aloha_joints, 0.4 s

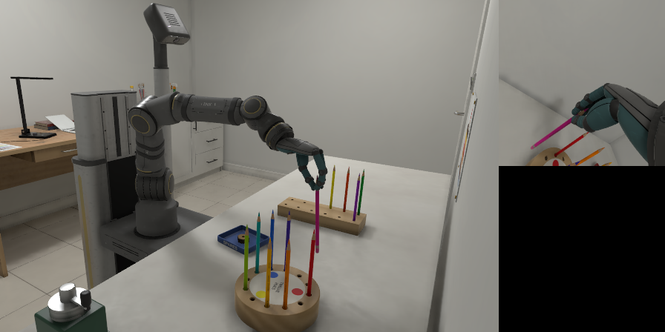R joints 59 25 72 82 -60 38 44, 626 -64 1012, 39 -9 -92, 89 -22 40, 0, tips 13 33 104, 20 44 105, 5 47 105. Torso joints 356. Base. Camera 891 -728 1252, -52 80 -28, 83 55 3
[1.030, 0.428, 1.257, 1.430, -1.041, 0.662, 0.762, 0.00, 0.013, 0.033, 0.104, 0.020, 0.044, 0.105, 0.005, 0.047, 0.105, 0.356, 0.000, 0.000, 0.000]

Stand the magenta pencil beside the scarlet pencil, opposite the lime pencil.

[0.904, 0.647, 1.156, 1.164, -1.041, 0.797, 0.569, 0.00, 0.013, 0.036, 0.103, 0.019, 0.043, 0.104, 0.005, 0.044, 0.104, 0.356, 0.000, 0.000, 0.000]
